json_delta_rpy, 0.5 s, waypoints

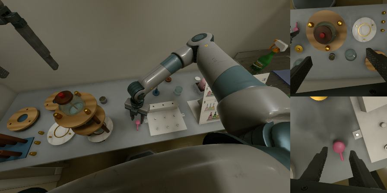R 378 -36 866, -11 8 -99, -59 -80 0, 52. L 454 260 1280, 0 0 -100, 0 100 0, 128. Base. Head -15 55. Camera 125 -17 1488, 55 -15 -82, -26 -97 0

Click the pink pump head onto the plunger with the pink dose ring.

{"right": {"position": {"x": -0.7, "y": -0.7, "z": -43.0}}, "left": {"position": {"x": 0.1, "y": -0.1, "z": -0.1}}, "head": {"pan": -0.1, "tilt": 0.0}}
